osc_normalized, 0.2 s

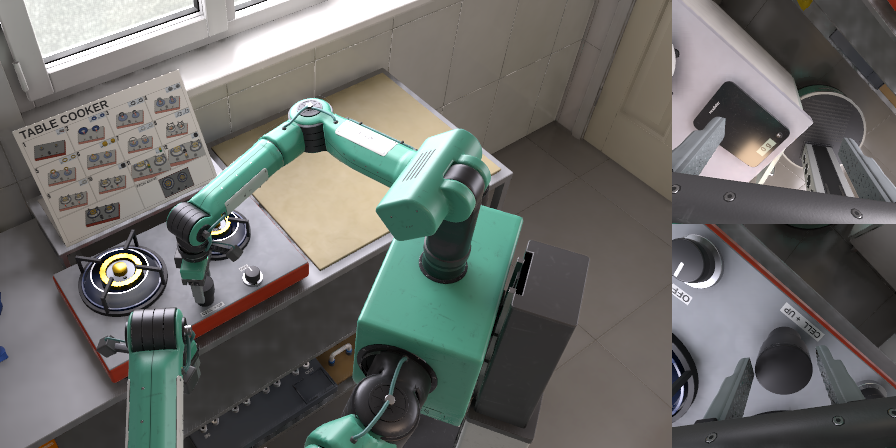R 569 -42 120, -1 -1 -100, -30 95 0, 61. L 406 312 322, 0 0 -100, 0 -100 0, 110. Base. Camera -18 764 1428, 22 -63 -75, -93 -36 3

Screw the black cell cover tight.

[0.001, -0.003, 0.001, 0.010, 0.004, 0.653, -0.10, 0.000, 0.000, 0.000, 0.000, 0.000, 0.000, -1.00, 0.000, 0.000, 0.000]
